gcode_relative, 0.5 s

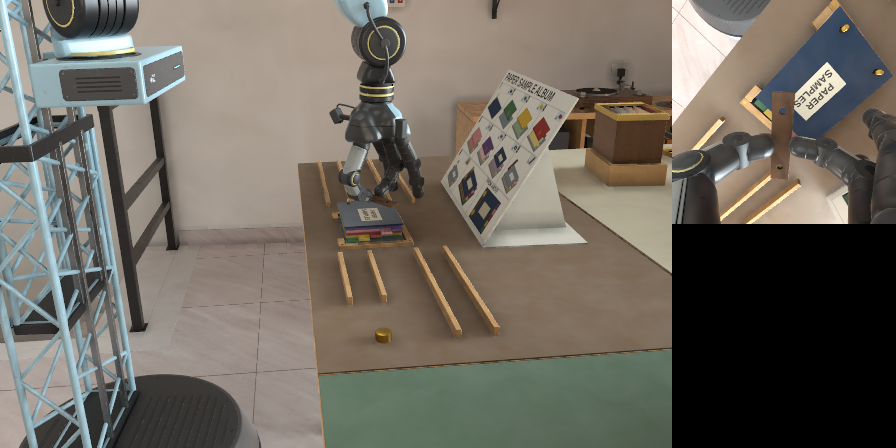R 590 -188 89, -4 2 -100, 70 72 -1, 14, tips 0 -22 159, 30 95 176, 0 15 160, -30 96 176. Camera 526 -1330 448, -1 94 -34, 100 -1 -3

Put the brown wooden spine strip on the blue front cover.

G91 G1 X-17.3 Y91.1 Z-10.3 A-1.3 B-1.7 C38.0 S0.0
